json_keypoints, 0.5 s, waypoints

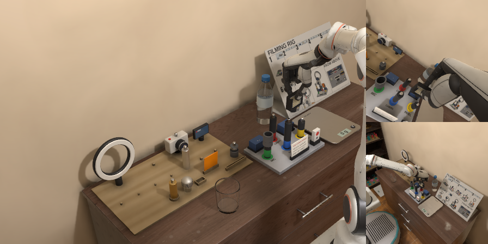R 574 -321 1011, 4 1 -100, 100 1 4, 0, tips 22 51 174, 23 81 176, 10 64 89, -14 60 80, -31 59 72. Base. Camera -320 829 1862, 67 -49 -55, -62 -78 -7
{"arm": {"points": [569.0, -322.0, 1131.0, 563.5, -321.4, 1010.7, 583.7, -321.2, 1011.5], "thumb": [21.5, 51.2, 174.4], "index": [22.9, 81.0, 176.3], "middle": [9.6, 64.4, 89.5], "ring": [-14.1, 60.1, 79.9], "little": [-31.0, 59.1, 72.2]}, "base": [0.0, 0.0, 0.000]}

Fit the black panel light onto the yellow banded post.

{"arm": {"points": [551.9, -356.5, 1101.0, 546.2, -356.1, 980.7, 566.2, -355.9, 981.4], "thumb": [27.1, 93.1, 154.2], "index": [31.3, 40.3, 154.7], "middle": [9.5, 64.5, 89.4], "ring": [-14.3, 60.5, 79.8], "little": [-30.4, 59.1, 72.1]}, "base": [-0.3, -0.4, 0.000]}
